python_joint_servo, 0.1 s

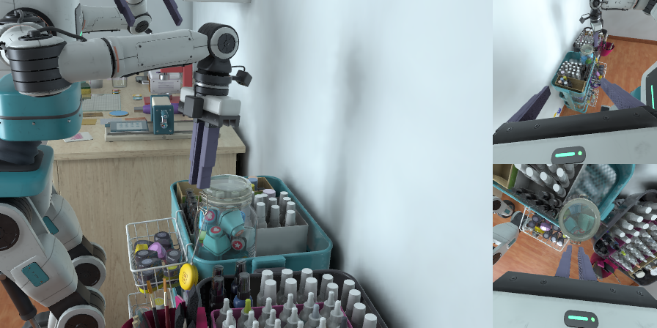R joints 93 81 -88 101 -90 103 -7, 375 -479 935, -12 -7 -99, 44 -90 1, 16. L joints 82 40 -32 134 -81 89 32, 332 37 1176, 32 -68 -66, -90 -44 3, 128. Torso joints 336. Camera 233 -1434 1324, 22 91 -34, 97 -22 4
right.servo_j([1.629, 1.411, -1.539, 1.756, -1.568, 1.797, -0.116])
right.gripper.move(0.016)
left.servo_j([1.433, 0.691, -0.555, 2.343, -1.413, 1.557, 0.561])
left.gripper.move(0.128)
torso.move(0.336)

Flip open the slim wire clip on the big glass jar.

right.servo_j([1.617, 1.501, -1.525, 1.818, -1.552, 1.690, -0.141])
left.servo_j([1.431, 0.692, -0.555, 2.343, -1.413, 1.557, 0.560])
